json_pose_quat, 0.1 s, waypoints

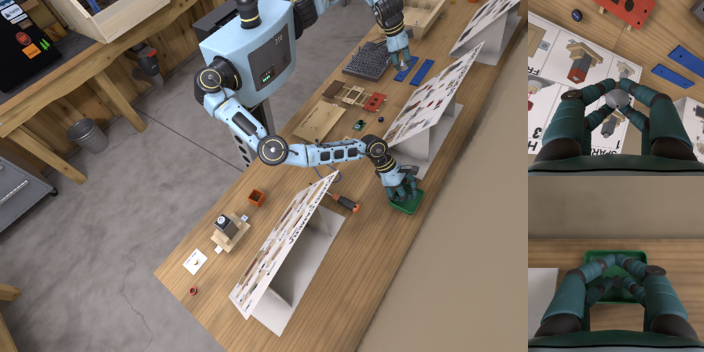R 678 -30 33, 67 4 -74, 6 -100 0, 0, tips 19 -6 130, 19 4 131, -19 15 131, -19 -12 131. L 428 365 194, 38 14 -91, -48 87 -7, 3, tips 19 11 130, 19 -8 130, -19 -7 130, -19 9 130. Base. Camera 708 -565 861, -48 31 -82, 74 65 -18
{"right": {"position": [0.678, -0.030, 0.033], "rotation": [0.011, -0.933, -0.030, -0.359], "gripper": 0.000, "thumb": [0.019, -0.006, 0.130], "index": [0.019, 0.004, 0.131], "middle": [-0.019, 0.015, 0.131], "ring": [-0.019, -0.012, 0.131]}, "left": {"position": [0.428, 0.365, 0.194], "rotation": [0.207, -0.252, 0.945, 0.018], "gripper": 0.003, "thumb": [0.019, 0.011, 0.130], "index": [0.019, -0.008, 0.130], "middle": [-0.019, -0.007, 0.130], "ring": [-0.019, 0.009, 0.130]}, "base": [0.000, 0.000, 0.000]}

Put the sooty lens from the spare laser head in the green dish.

{"right": {"position": [0.679, -0.030, 0.033], "rotation": [0.011, -0.935, -0.033, -0.354], "gripper": 0.022, "thumb": [0.019, -0.019, 0.131], "index": [0.019, 0.019, 0.131], "middle": [-0.019, 0.020, 0.131], "ring": [-0.019, -0.020, 0.131]}, "left": {"position": [0.428, 0.364, 0.194], "rotation": [0.206, -0.251, 0.946, 0.016], "gripper": 0.000, "thumb": [0.017, 0.003, 0.126], "index": [0.024, 0.007, 0.122], "middle": [-0.015, 0.004, 0.125], "ring": [-0.015, -0.004, 0.124]}, "base": [0.000, 0.001, 0.000]}
